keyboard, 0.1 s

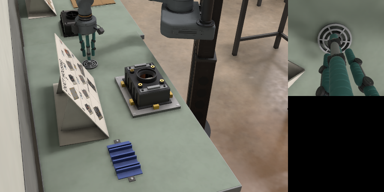R -257 937 1539, 0 100 0, -17 0 99, 36. Base. Camera 998, 1 61 79, 100 -2 0

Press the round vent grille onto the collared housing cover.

> f5
